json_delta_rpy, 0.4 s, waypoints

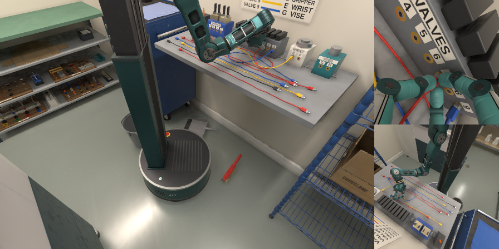R 502 241 937, 53 55 -65, 85 -38 38, 6, tips 0 -9 149, 10 6 153, -11 6 151. Base. Camera 161 -794 1391, -5 69 -72, 100 4 -3

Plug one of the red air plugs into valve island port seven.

{"arm": {"position": {"x": -10.2, "y": -10.5, "z": 13.0}, "rotation": {"roll": -0.1, "pitch": -0.1, "yaw": -0.6}, "grip": 0.08, "thumb": {"thumb_x": 0.0, "thumb_y": -3.6, "thumb_z": 0.0}, "index": {"index_x": 2.4, "index_y": 1.4, "index_z": -0.4}, "middle": {"middle_x": -2.7, "middle_y": 1.4, "middle_z": 0.3}}}
